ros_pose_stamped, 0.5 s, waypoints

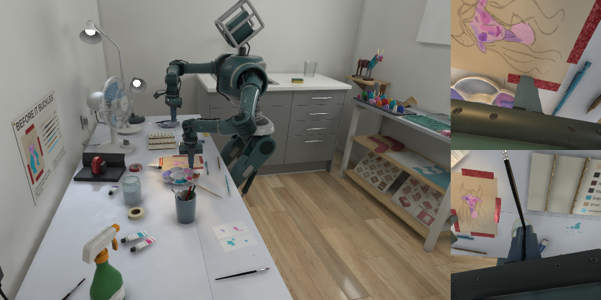R 408 46 178, 0 0 -100, 31 -95 0, 3. L 347 289 13, 0 4 -100, -100 4 0, 0. Base. Camera 499 1554 685, -22 -88 -42, -97 23 3
right_pose: {position: {x: 0.4076, y: 0.0458, z: 0.1783}, orientation: {x: -0.988, y: -0.156, z: 0.000, w: 0.001}}
right_gripper: {position: 0.0033}
left_pose: {position: {x: 0.3473, y: 0.2892, z: 0.0133}, orientation: {x: -0.694, y: 0.719, z: 0.015, w: 0.013}}
left_gripper: {position: 0.0000}
base: {forward: 0.0000, left: 0.0000, turn_left: 0.000}

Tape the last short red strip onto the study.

right_pose: {position: {x: 0.4076, y: 0.0460, z: 0.1779}, orientation: {x: -0.988, y: -0.156, z: 0.001, w: 0.001}}
right_gripper: {position: 0.0000}
left_pose: {position: {x: 0.3428, y: 0.2913, z: 0.0167}, orientation: {x: -0.695, y: 0.719, z: -0.014, w: -0.016}}
left_gripper: {position: 0.0004}
base: {forward: -0.0001, left: 0.0002, turn_left: 0.000}
